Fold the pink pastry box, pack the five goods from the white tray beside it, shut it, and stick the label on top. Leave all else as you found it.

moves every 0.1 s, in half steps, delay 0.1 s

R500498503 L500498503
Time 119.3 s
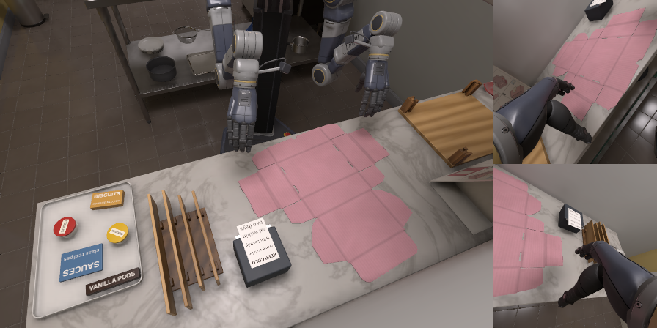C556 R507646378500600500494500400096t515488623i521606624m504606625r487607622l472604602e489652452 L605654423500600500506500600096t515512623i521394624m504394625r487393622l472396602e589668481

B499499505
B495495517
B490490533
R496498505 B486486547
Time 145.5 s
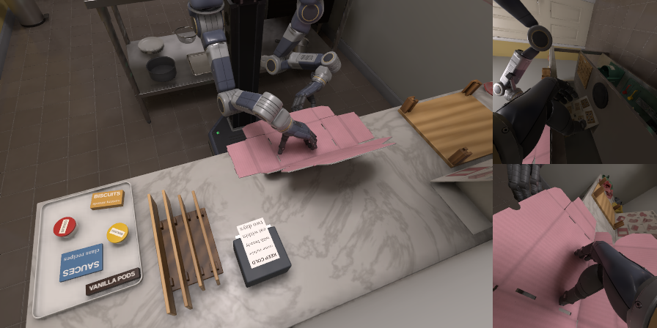C556 R550682394508598483594498534096t514491624i521601626m504602625r488602622l472602604e492676442 L569699449509572431597509522052t515486624i521420626m504420626r488420622l474417609e545697534

Ri502507497m501502501 L501450484515494504500
Ri502507496 L502452486523496508500l495500501
Ri502508496 L503462488527498510500l494500500e695498474
L505466489527500510500
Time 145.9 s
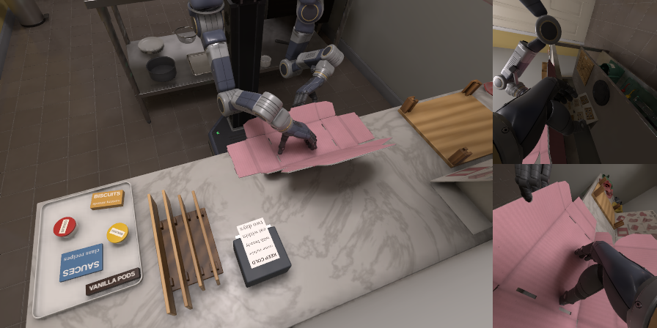C556 R550682394508598483594499534096t514491624i522605625m504602625r488602622l472602604e492676442 L569690446511578439596508527052t515486624i521420626m504420626r488419622l476418609e568701532

Ri499499501 L507466485534500513500l494499500
Rt504504500i498494503 L507462475543500516500
Rt504505501i498493504 L511462467546498516500
L516466457544498517500l496499500
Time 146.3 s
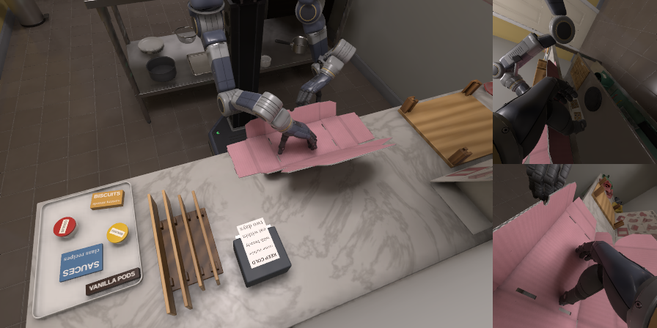C556 R550682394508598482594499534096t514491624i522609623m504602625r488602622l472602604e492676442 L569684444505589455595509528052t515486624i521420626m504420626r488419622l473418609e603692520

Rt504505501i500496501 L517476448539498514500
L517492448526498506500
Ri500498501 L517506451514496500500
L517514458508496497500l495498500
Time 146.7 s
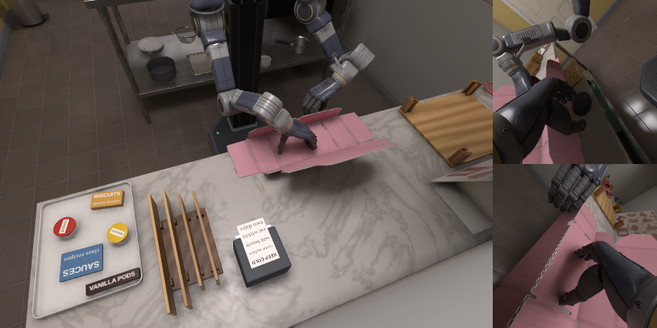C556 R550682393508598483594499534096t515491623i521602625m504602625r488602622l472602604e492676442 L572678435496599485594509531052t515486624i521420626m504420626r488419622l474418609e615679503

L514514468503498498500l495498500
L509510479l495500500
Ri501497501 Ll496500500
Rm503501500 Lr496498501
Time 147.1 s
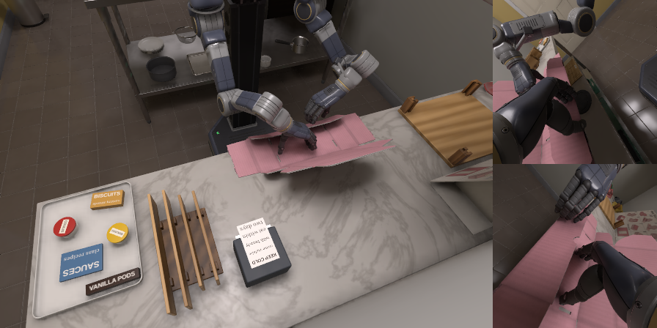C556 R550682393507598482594499533096t515492623i520603625m503603625r488602622l472602604e492676442 L574680430496599487595507531052t515486624i521420626m504420626r490420621l472417609e616677500

Rt505504501 L506508491r497497501l497499500
Ri502497501m504501500
Ri502496501 Lr497496501
Rm504500501 Lr496496501l496500500
Rt505504501
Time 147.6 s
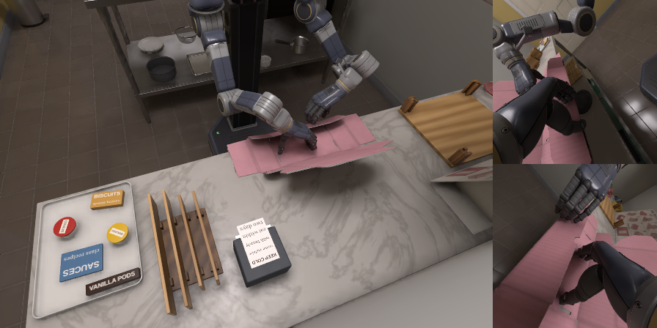C556 R550682393507598482594499533096t515492623i520603625m503603625r488602622l472602604e492676442 L574680430496599486595508531052t515486624i521420626m504420626r490421621l471417609e616677500

Lr496495501
Rm503499501 Lr495495501l498500500
Ri502495501 L503504498r495495502l498501500
L496494518502496499500r494495502
Rt505504501i502495501 L486488542497496500500r494495502e501514529
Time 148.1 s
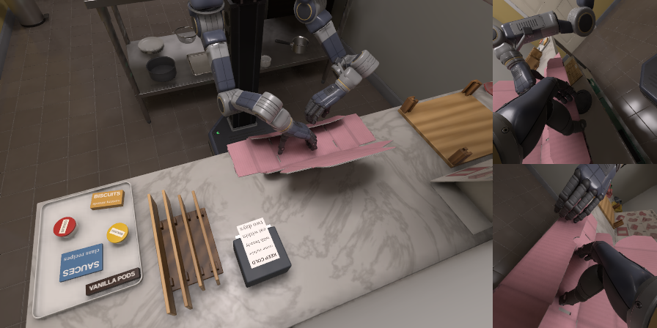C556 R550682393508598482594499533096t515491623i521603625m504603625r488602622l472602604e492676442 L574680431497599486595508531051t515486624i521420626m504420626r488420622l470417609e616677500

Ri502495502 L478496562491498501500r497497500l501500500
L481496566490498500500r502502499l501500500
Rm501499500 L494468551494498499500r504503499l502500500
L512438533502496499500l502500500e536466492
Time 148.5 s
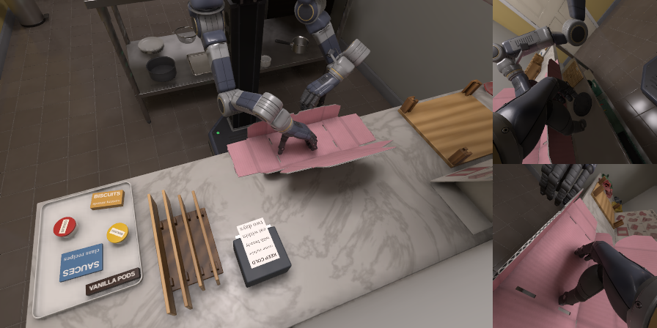C556 R550682393508598483594499533096t516491623i521602625m505603625r488602622l472602604e492676442 L570677443497598479594510532051t515486624i521420626m504420626r485417622l471417609e613683508

Rm501498500 L529418516507496500500r502502500e572424480
L545422497511494502500e581406486
Rm500498501 L577452470512490503500e557426494
Rt503505501i502495501 L600482448511490505500e530454493
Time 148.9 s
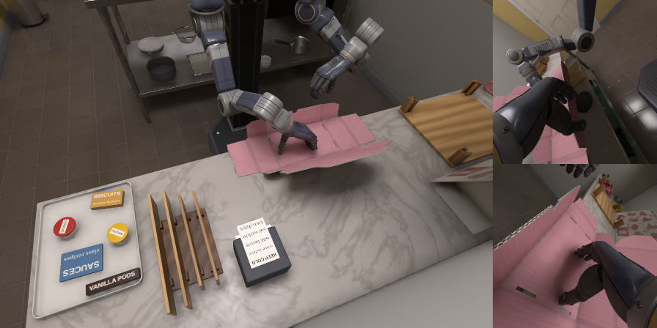C556 R550682393507598483594499533096t516491623i521602625m505603625r488602622l472602604e492676442 L576663445497599483593509536051t515486624i521420626m504420626r487419622l472417609e625670506

L609498436511490505500e518464487
Rm500498501 L611502435510490503500e516460481
L611504435510490503500e514456475
L607508433508490504500e511452467
